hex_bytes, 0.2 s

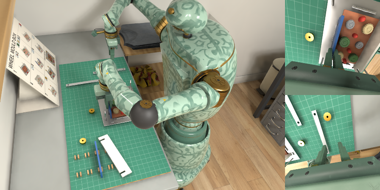R -122 772 1082, 0 100 0, -27 0 96, 34. L -104 809 739, 0 100 0, 96 0 29, 5. Base. Camera 867, 4 70 71, 100 -6 0

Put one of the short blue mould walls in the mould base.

800800800800800800B107FD8077FA7FC807803D69800800800
